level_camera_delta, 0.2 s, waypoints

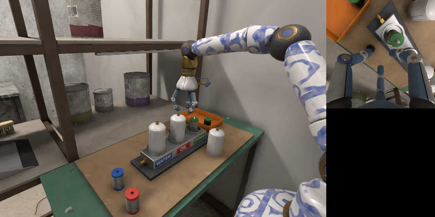R 108 298 729, -1 100 -1, -45 -1 -89, 46, tips 0 -31 147, 27 15 146, -27 16 146. Base. Camera 460, 1 38 92, 100 -3 0

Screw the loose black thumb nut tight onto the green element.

R482537519500511500501t500500500i500500500m500500500
